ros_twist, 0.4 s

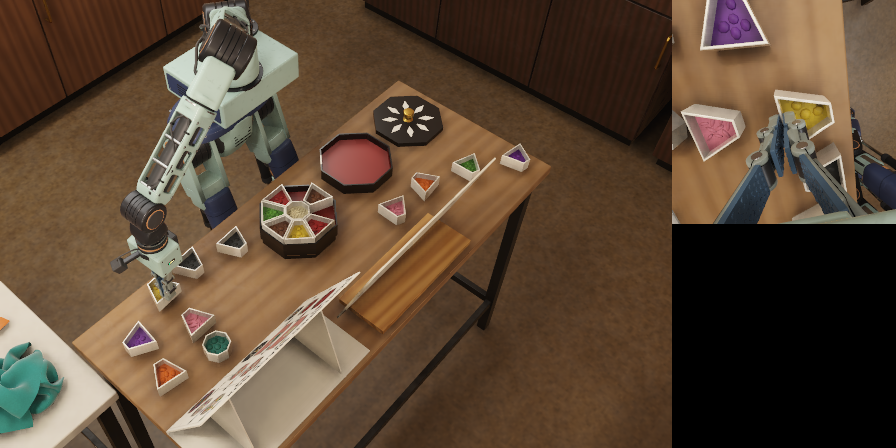R 304 -488 59, 0 0 -100, -100 -7 0, 2. Base. Camera 1196 -950 1479, -41 47 -78, 75 66 1

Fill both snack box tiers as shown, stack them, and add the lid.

twist: {linear: {x: 0.005, y: 0.189, z: 0.156}, angular: {x: 0.01, y: 0.00, z: 1.07}}
gripper: {position: 0.000}
cmd_vel: {linear: {x: 0.000, y: 0.000}, angular: {z: 0.000}}
